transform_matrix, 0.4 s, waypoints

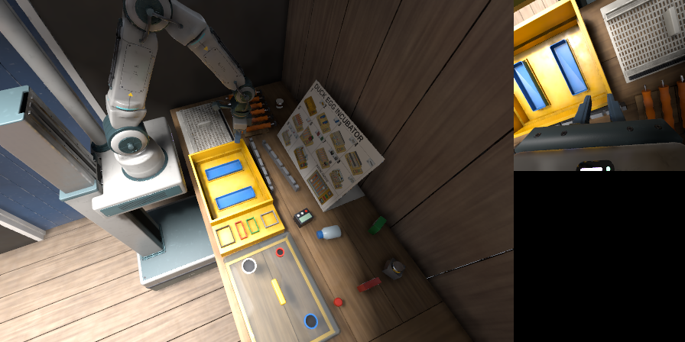R 418 3 123, -16 0 -99, 28 96 -5, 29. Base. Camera 246 -647 881, 20 51 -83, 93 -37 0
matrix: -0.946 0.284 -0.158 0.418 0.288 0.958 -0.001 0.003 0.151 -0.046 -0.987 0.123; gripper: 0.029
base: 0.000 0.000 0.000

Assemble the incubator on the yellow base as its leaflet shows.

matrix: -0.909 0.417 -0.003 0.468 0.417 0.909 0.006 0.048 0.005 0.004 -1.000 0.126
